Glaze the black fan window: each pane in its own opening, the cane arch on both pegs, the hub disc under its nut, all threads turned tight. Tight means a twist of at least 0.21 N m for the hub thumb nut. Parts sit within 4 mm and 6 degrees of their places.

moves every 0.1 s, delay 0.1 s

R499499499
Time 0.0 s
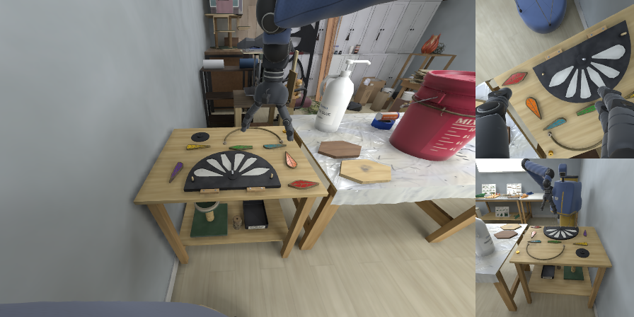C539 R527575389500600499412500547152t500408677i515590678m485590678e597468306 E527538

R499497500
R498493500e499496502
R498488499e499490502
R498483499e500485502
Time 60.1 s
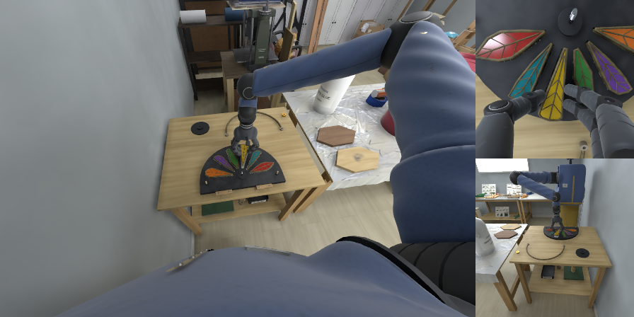C554 R508669387498600500400499497032t500472676i515526678m485527678e606541370 E496554

hold
R499503499
R499507499
R499508500
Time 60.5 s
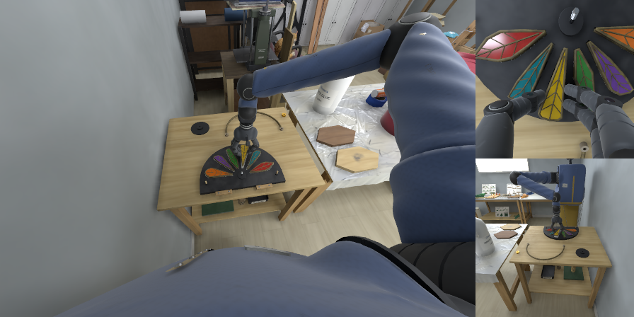C554 R508671387499600500400499497032t500472676i515526678m485527678e606542371 E496554

R499507500
R500504499
hold
hold
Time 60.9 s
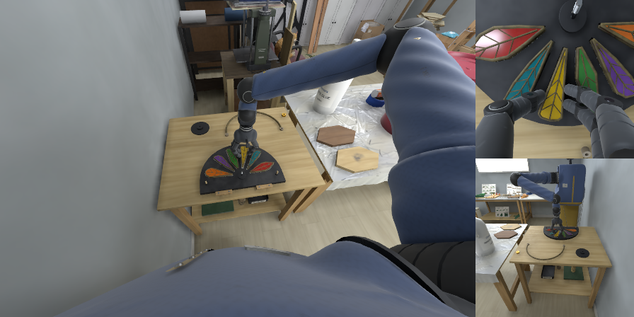C554 R508673387498600500400498497032t500472676i515526678m485527678e606544371 E496554

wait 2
Rt500516495i500488496m500486496
Rt500505499i500496499m500495499
Rt500499500i500501500m500501500
Rt500498500i500502500m500502500
R499499499t500498500i500502500m500502500
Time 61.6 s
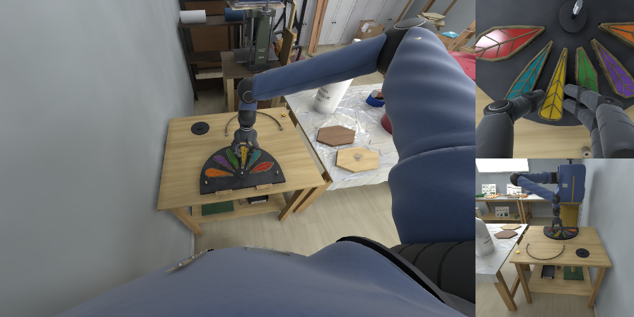C554 R508673387499600500400499497035t500470677i515528678m485528678e606544371 E496554

hold
Ri500501500
Rt500499500
R499498499
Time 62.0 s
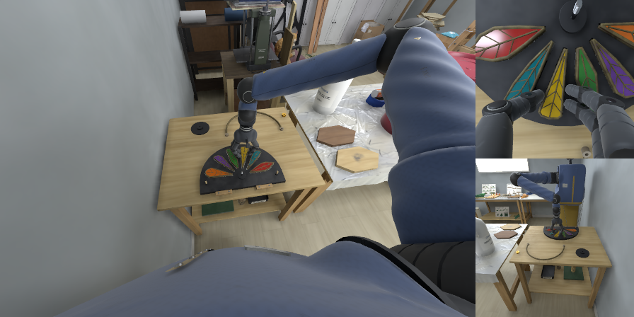C554 R508673387499600500400499497038t500469676i515529678m485529678e606544371 E496554

hold
Ri500501500m500501500
hold
Ri500501500
R499497499t500499500i500501500m500501500
R499487499
R500476500
R500465505500496500500e505476496
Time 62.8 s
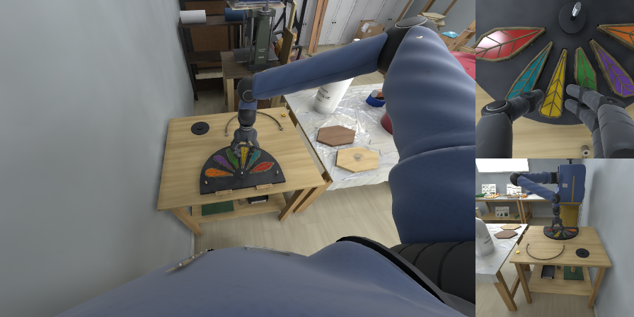C554 R508669387498600500400498497041t500468676i515531678m485531678e607541370 E496554

R500461510500492499500
R500473515500489498500
R501490517500488498500
R501498512500492499500
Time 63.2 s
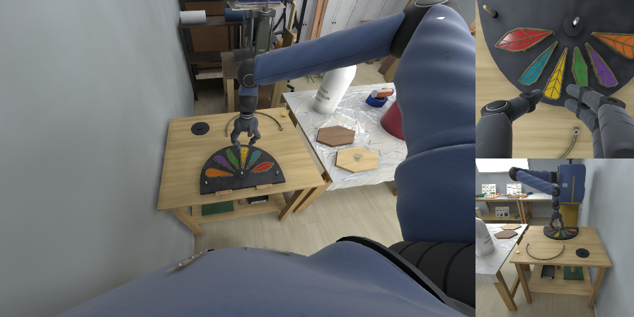C554 R508657392500600500401500484041t500467676i515531678m485531678e606532370 E496554

hold
hold
hold
hold
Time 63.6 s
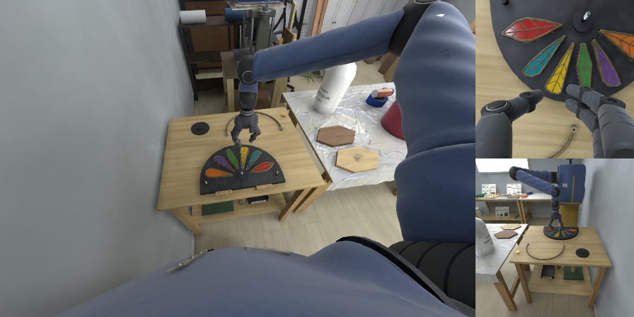C554 R509657394500600500402500480041t500467676i515531678m485531678e605532370 E496554

Ri500501500
Rt500491503i500509503m500509502
R499499499t500476506i500523505m500528505
Rt500453503i500544503m500541503
